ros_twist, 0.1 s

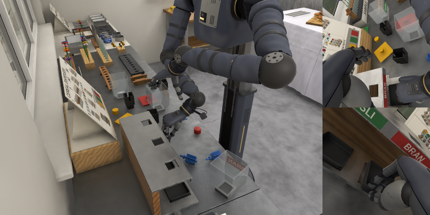R 380 87 54, 27 -3 -96, 96 -9 28, 0, tips 15 40 124, 24 52 126, 6 53 125, -10 42 56, -22 41 51. L 369 83 290, 0 0 -100, -26 97 0, 96, tips 15 24 117, 21 -117 117, 4 -118 119, -12 -118 115, -28 -115 94. Base. Camera 787 873 819, -36 -75 -56, -89 46 -5

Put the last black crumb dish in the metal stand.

right_twist: {linear: {x: 0.013, y: -0.002, z: -0.007}, angular: {x: 0.00, y: 0.00, z: 0.00}}
right_gripper: {position: 0.000}
right_thumb: {thumb_x: 0.000, thumb_y: 0.000, thumb_z: 0.000}
right_index: {index_x: 0.000, index_y: 0.000, index_z: 0.000}
right_middle: {middle_x: 0.000, middle_y: 0.000, middle_z: 0.000}
right_ring: {ring_x: 0.000, ring_y: 0.000, ring_z: 0.000}
right_little: {little_x: 0.000, little_y: 0.000, little_z: 0.000}
left_twist: {linear: {x: 0.000, y: 0.000, z: 0.000}, angular: {x: 0.00, y: 0.00, z: 0.00}}
left_gripper: {position: 0.096}
left_thumb: {thumb_x: 0.000, thumb_y: 0.000, thumb_z: 0.000}
left_index: {index_x: 0.000, index_y: 0.000, index_z: 0.000}
left_middle: {middle_x: 0.000, middle_y: 0.000, middle_z: 0.000}
left_ring: {ring_x: 0.000, ring_y: 0.000, ring_z: 0.000}
left_little: {little_x: 0.000, little_y: 0.000, little_z: 0.000}
cmd_vel: {linear: {x: 0.000, y: 0.000}, angular: {z: 0.00}}
